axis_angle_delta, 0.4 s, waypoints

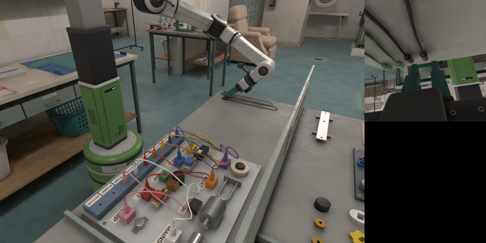R 620 271 44, -71 -2 -70, 3 -100 0, 22. Base. Camera 1000 -837 535, -45 73 -50, 85 52 -1

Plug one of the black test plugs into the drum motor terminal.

position: -1.4 -0.1 -2.4; rotation: 0.00 0.98 0.18 4.6
base: 0.0 0.0 0.0
